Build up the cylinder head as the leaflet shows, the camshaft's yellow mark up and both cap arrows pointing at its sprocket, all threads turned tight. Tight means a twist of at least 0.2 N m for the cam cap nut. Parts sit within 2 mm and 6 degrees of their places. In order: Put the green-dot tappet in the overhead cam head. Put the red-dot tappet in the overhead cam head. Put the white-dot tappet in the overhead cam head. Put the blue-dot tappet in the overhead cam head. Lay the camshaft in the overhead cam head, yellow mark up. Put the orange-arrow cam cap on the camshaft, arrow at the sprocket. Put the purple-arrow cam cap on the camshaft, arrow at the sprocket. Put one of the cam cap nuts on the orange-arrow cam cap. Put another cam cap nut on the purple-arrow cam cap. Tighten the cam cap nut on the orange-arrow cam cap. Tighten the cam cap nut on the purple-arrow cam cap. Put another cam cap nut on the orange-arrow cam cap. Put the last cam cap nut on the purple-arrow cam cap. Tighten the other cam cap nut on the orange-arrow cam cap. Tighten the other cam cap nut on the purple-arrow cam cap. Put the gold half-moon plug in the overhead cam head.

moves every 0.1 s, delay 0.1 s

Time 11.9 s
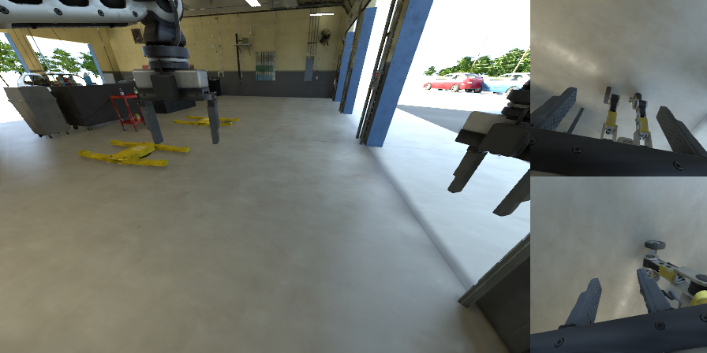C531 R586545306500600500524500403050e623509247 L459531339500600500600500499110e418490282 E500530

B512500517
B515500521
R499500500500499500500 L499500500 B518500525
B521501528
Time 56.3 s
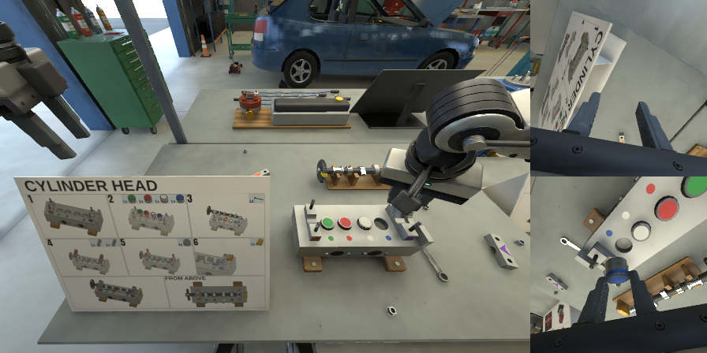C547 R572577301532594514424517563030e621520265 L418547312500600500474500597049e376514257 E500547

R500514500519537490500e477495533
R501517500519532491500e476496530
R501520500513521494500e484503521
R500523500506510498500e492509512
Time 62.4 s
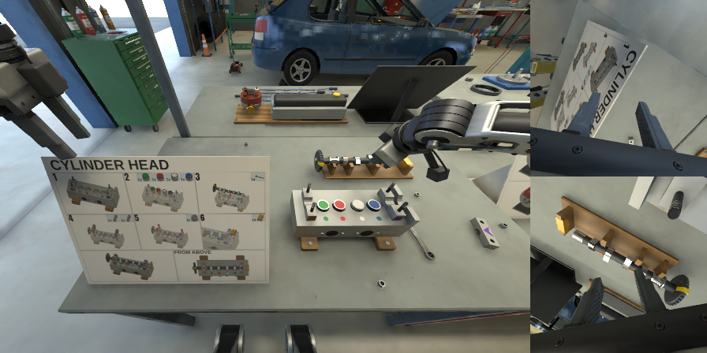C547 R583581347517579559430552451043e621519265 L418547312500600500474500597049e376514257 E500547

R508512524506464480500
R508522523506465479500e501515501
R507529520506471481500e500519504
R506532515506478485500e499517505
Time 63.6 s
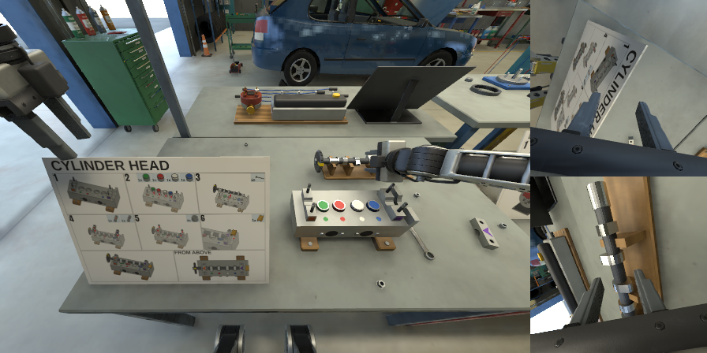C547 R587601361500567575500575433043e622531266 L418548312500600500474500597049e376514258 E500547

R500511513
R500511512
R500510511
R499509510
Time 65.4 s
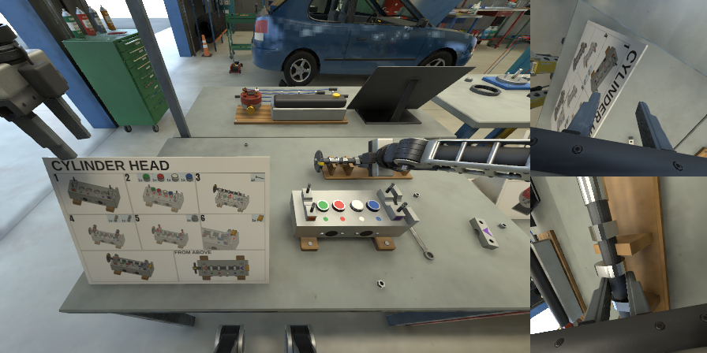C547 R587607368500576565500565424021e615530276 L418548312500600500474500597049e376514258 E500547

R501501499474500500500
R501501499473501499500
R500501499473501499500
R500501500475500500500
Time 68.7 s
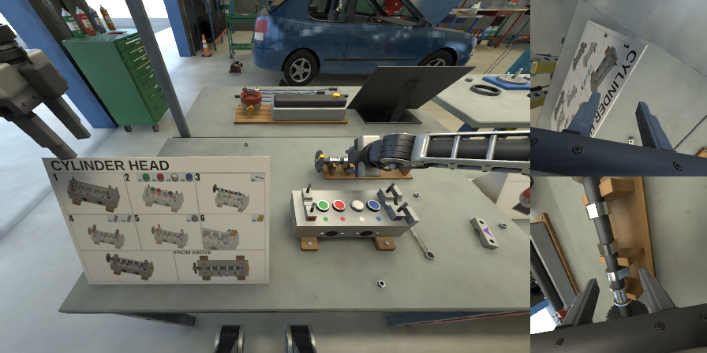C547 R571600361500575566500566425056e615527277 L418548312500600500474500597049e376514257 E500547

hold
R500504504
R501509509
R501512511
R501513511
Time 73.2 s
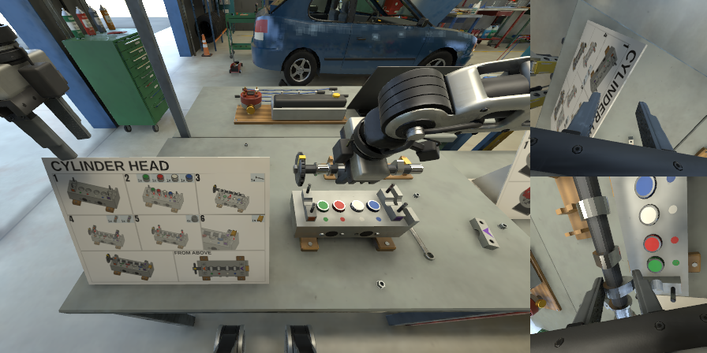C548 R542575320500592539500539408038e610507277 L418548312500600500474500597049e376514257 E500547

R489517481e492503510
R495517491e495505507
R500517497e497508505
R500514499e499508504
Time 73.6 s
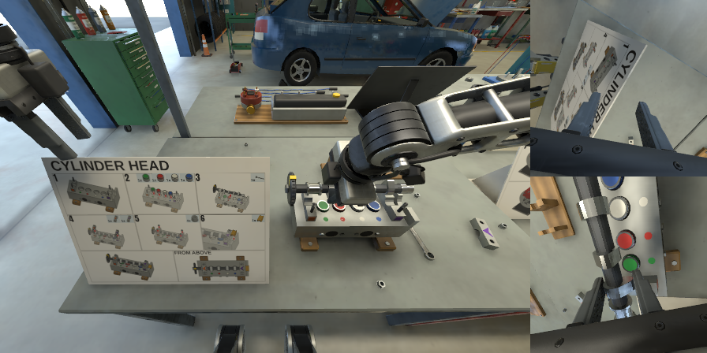C548 R538583314500594535500535406038e606509282 L418548312500600500474500597049e376514257 E500547

R500506499e498505502
hold
R500495499
hold
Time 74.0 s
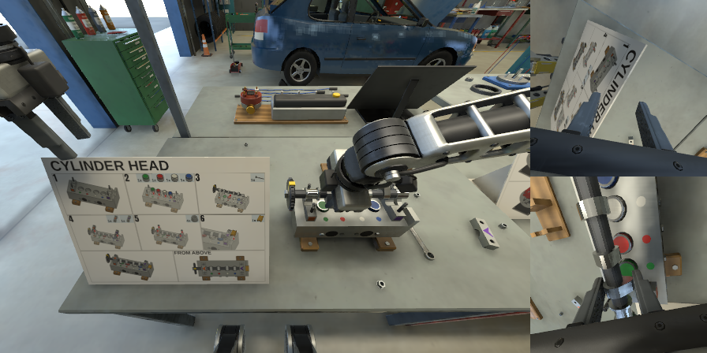C548 R539587314501594534500534406038e605511284 L418548312500600500474500597049e376514257 E500547

hold
hold
hold
R499495499
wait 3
R499500499
R499505498501500501500
R499507498
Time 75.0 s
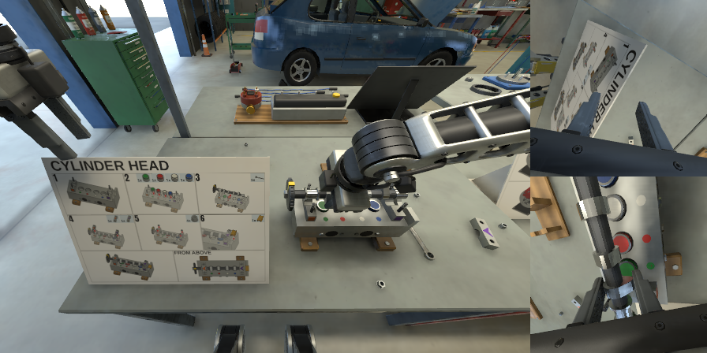C548 R538589314500594535500535406038e605512284 L418548312500600500474500597049e376514257 E500547

R500505498
R500504499501499500500
R500503499
R499502499
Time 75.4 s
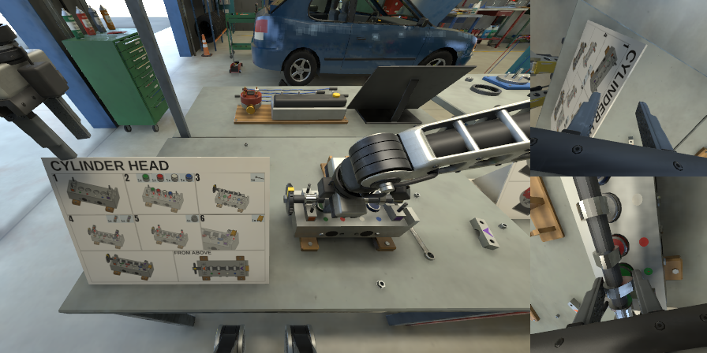C548 R538592313500594535500535406038e605514285 L418548312500600500474500597049e376514257 E500547

R499502499
hold
hold
hold
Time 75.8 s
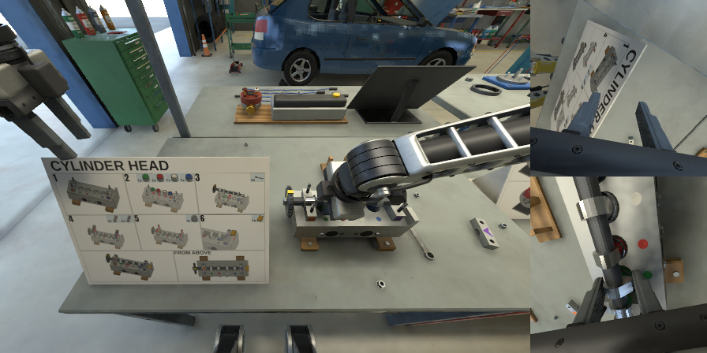C548 R538594313500594535500535406038e605516285 L418548312500600500474500597049e376514257 E500547

R499500499501500500510
R499500499501500500509e498497501
hold
R502501499499500500500
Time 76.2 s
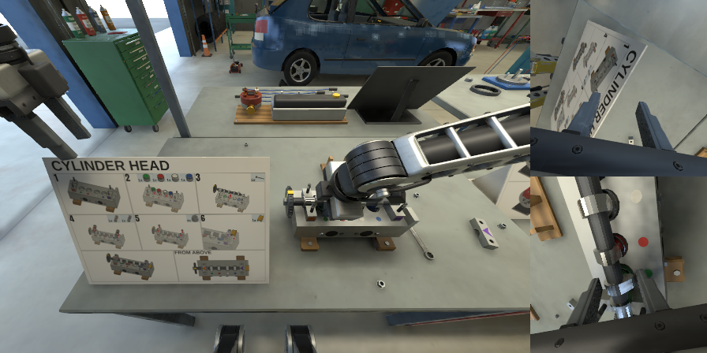C547 R538594314500593536500536407048e605515286 L418548312500600500474500597049e376514257 E500547

R501499499
R501491496
R500483493
R501479492
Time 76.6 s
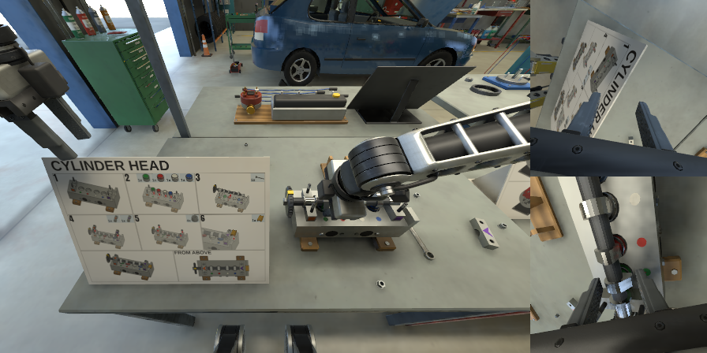C547 R538591313499593536500536407047e605514285 L418548312500600500474500597049e376514257 E500547

R500480492
R500488495
R500496498
hold
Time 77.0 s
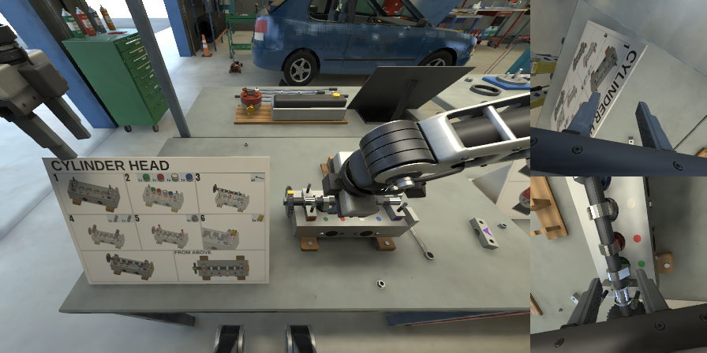C547 R538585310499594535500535406047e607511282 L418548312500600500474500597049e376514257 E500547

hold
R500488500
R500475500
R500470500
R500473500e502485491
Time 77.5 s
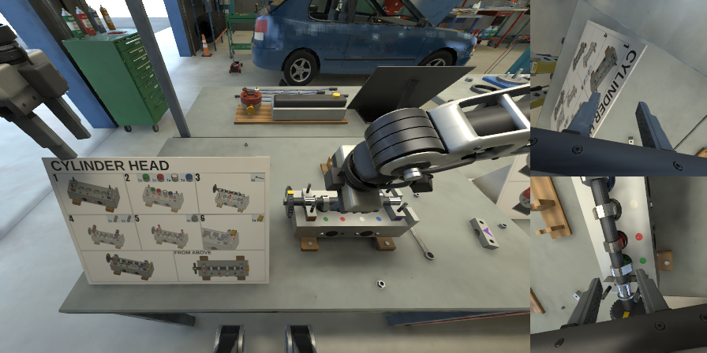C547 R538578310499593535500535407047e608507280 L418548312500600500474500597049e376514257 E500547

R500483500
hold
hold
hold
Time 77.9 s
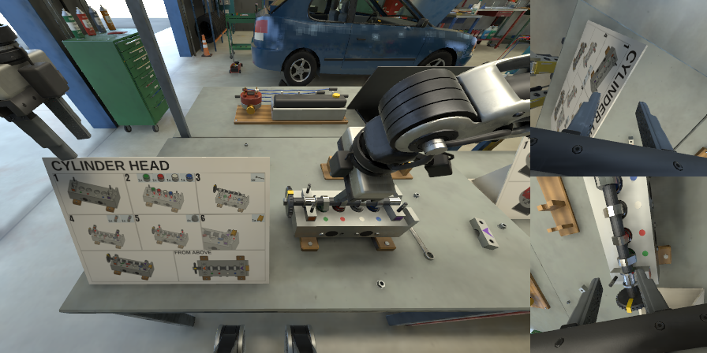C547 R538572310500594535500535406047e608504278 L418548312500600500474500597049e376514257 E500547

hold
hold
R500500501
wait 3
B504500500
B515500500
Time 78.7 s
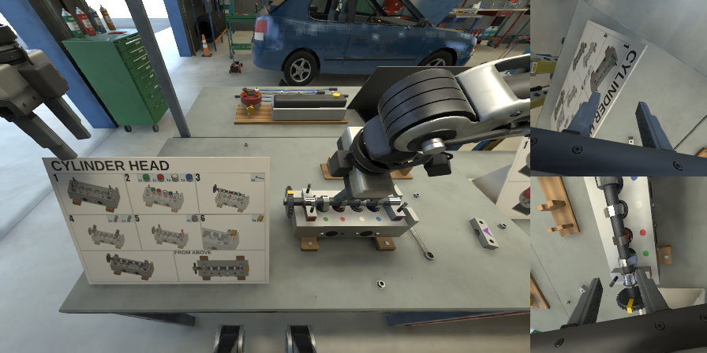C547 R538572310500594535500535406047e608504279 L418548312500600500474500597049e376514258 E500547

B528500500
B532500500
B524500500
hold
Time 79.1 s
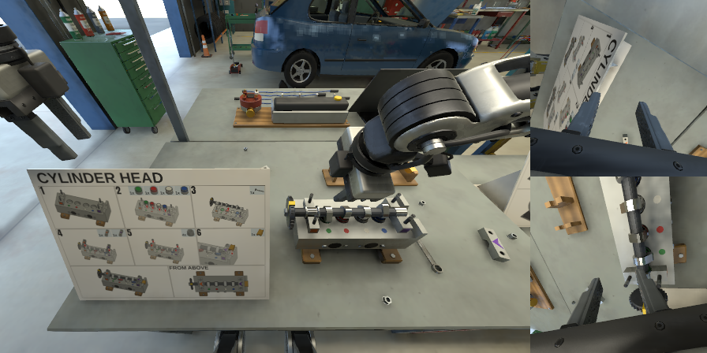C548 R538573310500594535500535406047e608504278 L418548312500600500474500597049e376514257 E500547

hold
hold
hold
hold
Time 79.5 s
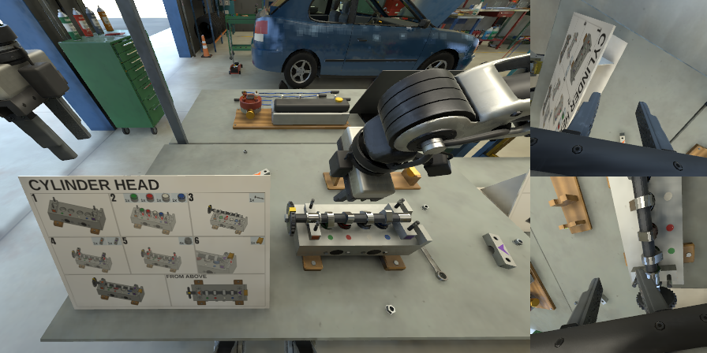C547 R538572310500594535500535406047e608504278 L418548312500600500474500597049e376514257 E500547

hold
R500500500
hold
hold
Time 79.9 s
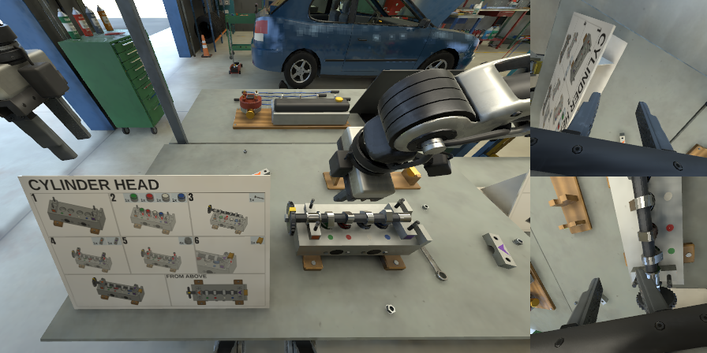C547 R538572310500594535500535406047e608504278 L418548312500600500474500597049e376514257 E500547

hold
R511501500499500500504 L507501504500495500540
R524502500497500500500 L516502510500489500540
R540502501494500500500 L529505517500481500540
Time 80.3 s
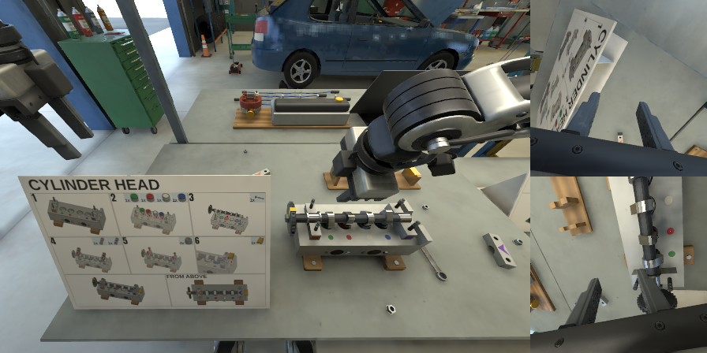C547 R542573310500594534500534406051e610505277 L420548314500600500469500595066e377514258 E500547

R551503502492500500500 L538509523500474500522
R558504502492500500500 L543517526500470500500
R560504501492500499500 L544526527500468500500
R561504500492500499500 L544531527500468500500e529494536
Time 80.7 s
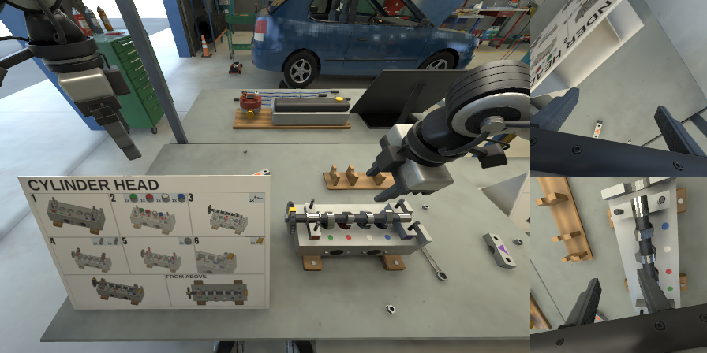C547 R563574311499597524500524403051e622514260 L436553323500600500436500577104e384509271 E500547

R560503501491500499500 L544534527501469500500
R561503502491500499500 L544534527501470500500
R560503502492500499500 L543534527501469499500
R559503501492500499500 L543534527501469499500
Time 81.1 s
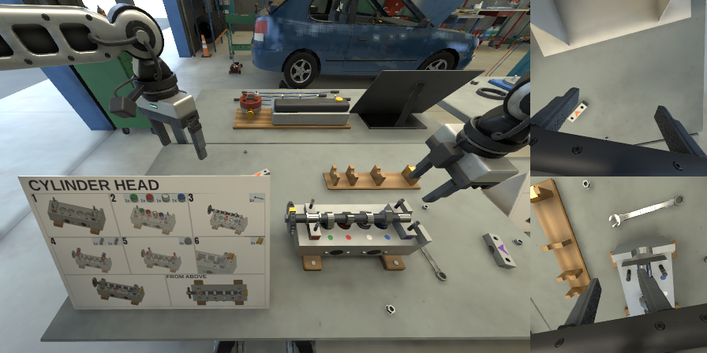C547 R589576311499599512500512401051e628523245 L455568334499600499409500540104e398508286 E500547

R556503501492500499500 L543534527501469500500
R544503501494500499500 L544534528501469500500
R531502501496500499500 L543534528501469500500
R516500501 L543534527501470499500
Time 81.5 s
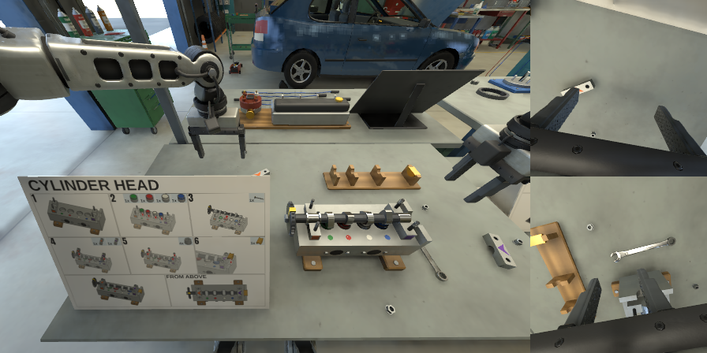C547 R611577311499600501500501400051e629527240 L475584347499600500401499490104e421516302 E500547

L542535526501470499500
L539537524501472500500
L533538521500477500500
L522533514501485500500
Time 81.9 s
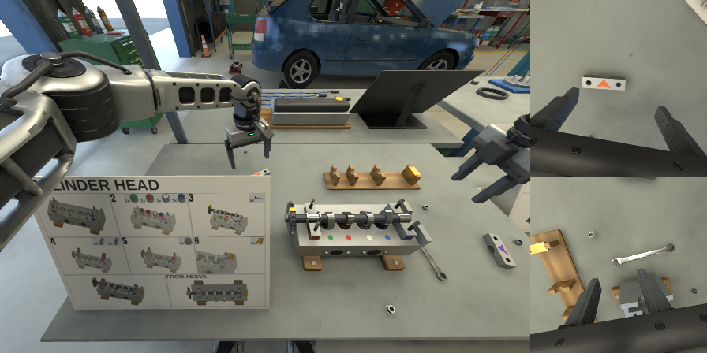C547 R613577311500600501500501400051e629527241 L491598356500600499411500455104e438524306 E500547

L510526508501492500500
L503515504
hold
hold
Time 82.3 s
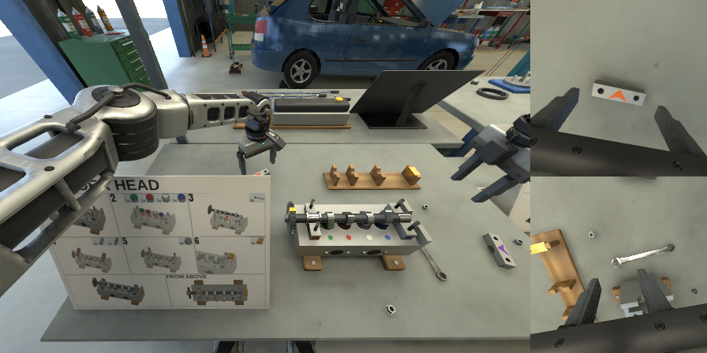C547 R613577311500600501500501400051e629527241 L495607359500600500416500446104e450533306 E500547

hold
hold
hold
Le502494500
Le505488500
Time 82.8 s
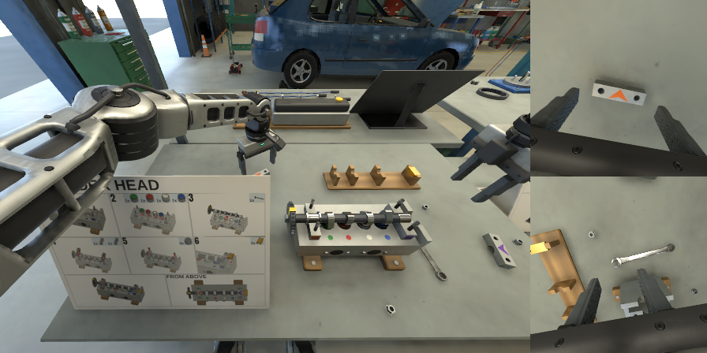C547 R613577311500600501500501400051e629526241 L495607359500600500416500446104e450532306 E500547

Re500500500 Le507486500
Le509487499
Le510487499
Le509489499
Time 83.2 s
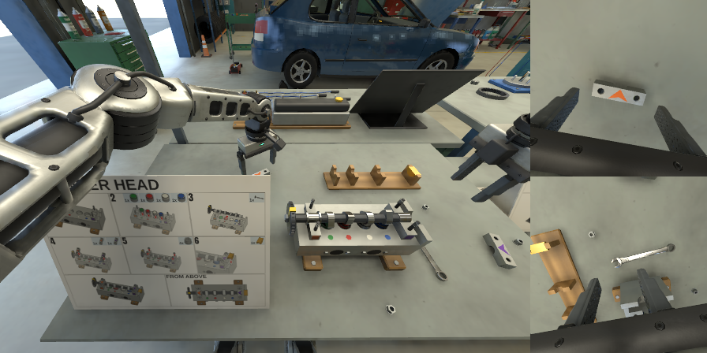C547 R613577311500600501500501400051e629527241 L495607359500600500416500446104e453526306 E500547

Le509489498
Le509491498
hold
L500500500
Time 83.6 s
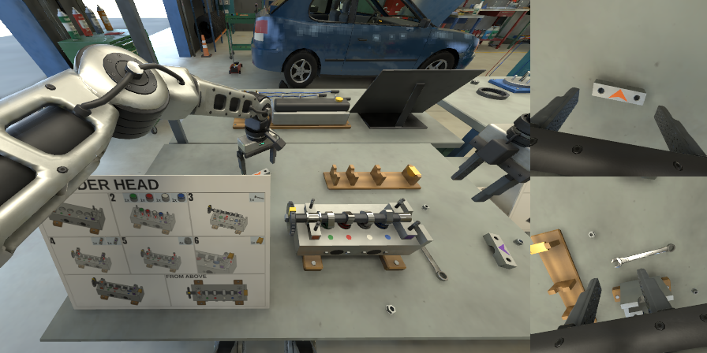C547 R613577311500600501500501400051e629527241 L495606359500600500416500446104e456522305 E500547

L500500500500499500500
hold
L500500500
L500504500
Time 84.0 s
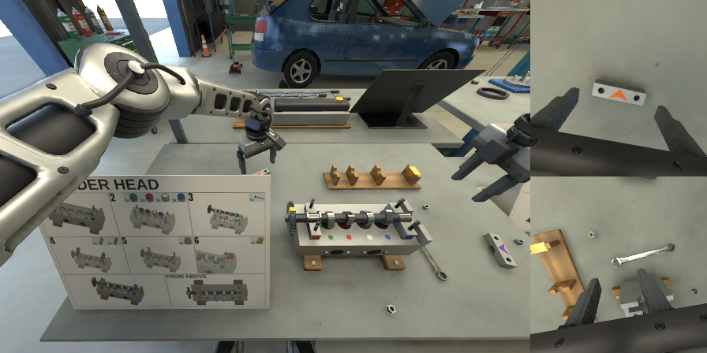C547 R613577311500600501500501400051e629527241 L495606359500600500416500445104e456522305 E500547

L499513500e498512501
L499519500e497518501
L498518500e497518502
L499515500e498515500
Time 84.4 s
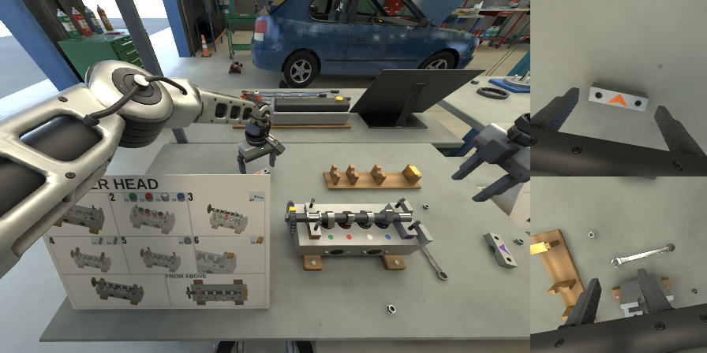C547 R613576311500600501500501400051e629526241 L495612359500600500416500445104e456527306 E500547

L500515500e501515500
L501512500e500512499
L500506500
hold
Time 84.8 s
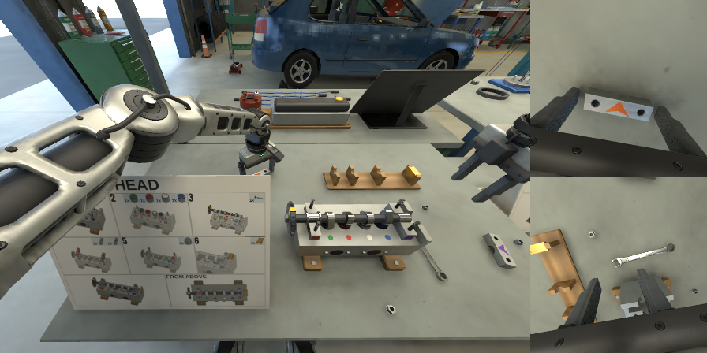C547 R613576311500600501500501400051e629527241 L494617359500600500416500445104e455533306 E500547

hold
hold
L500500500500500500460
L500500500500500500460
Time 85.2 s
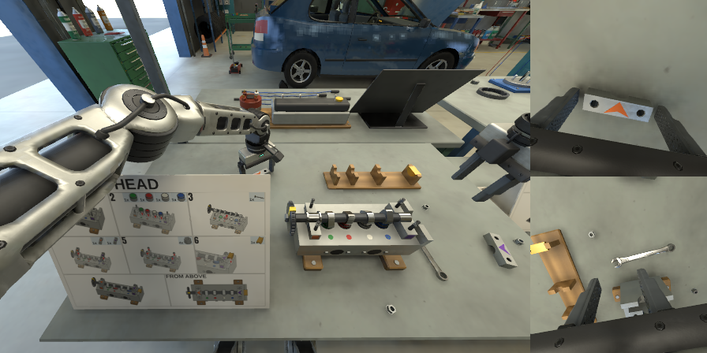C547 R613576311500600501500501400051e629526241 L494617359500600500416500445087e455533306 E500547

L500500500500500500460
L500500500500500500490
L501496500500500500490
L501488500500500500490
L500481501e493491501
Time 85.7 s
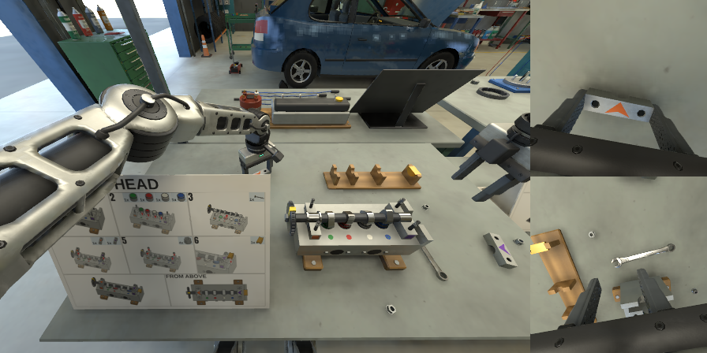C547 R613576311500600501500501400051e629526241 L495616359500600500416500445083e455532306 E500547

L499478500
L499483500
L500491500
hold
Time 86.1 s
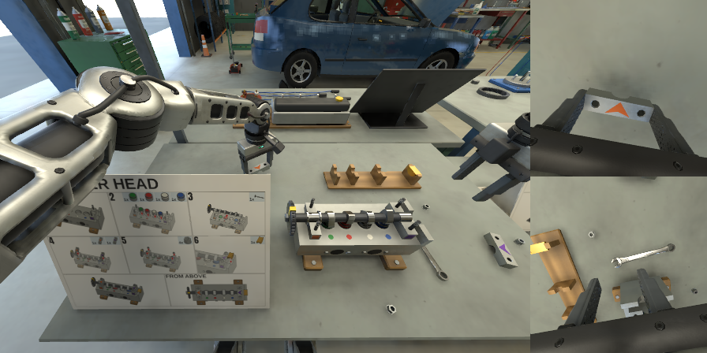C547 R613576311500600501500501400051e629526241 L494609359500600500416500445083e453528306 E500547

hold
hold
R509507496499502500540 L504495494500506500500
R520515491499505500540 L508489487500514500500
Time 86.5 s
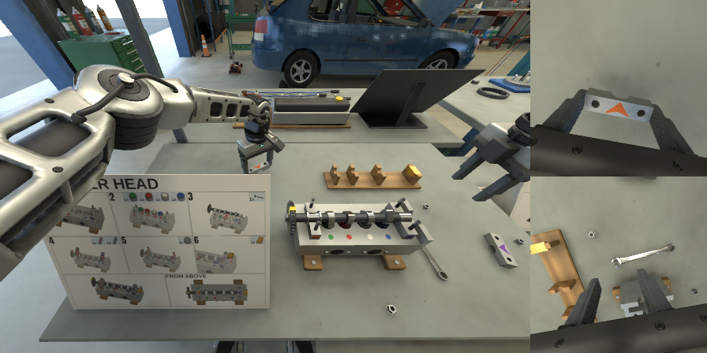C547 R613576311500600501500501400051e629526241 L495608359500600500416500446083e453528306 E500547

R533525484500508500540 L514479478500524500500
R542531479500510500515 L518472469500533500500
R548535476500511500500 L522466462500540500500
R549536476500511500500 L524464459499544500500
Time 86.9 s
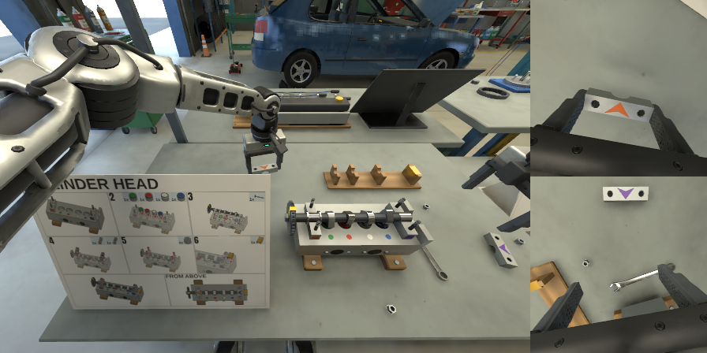C547 R631589303500600500485500401104e630532231 L502597346500600501400500491083e448516305 E500547

R548536477500511500500 L526463457499546500500
R546534478500511500500 L526463457499547500500
R537527482500509500500 L525464457500547500500
R525519487500506499500 L526467457500546500500
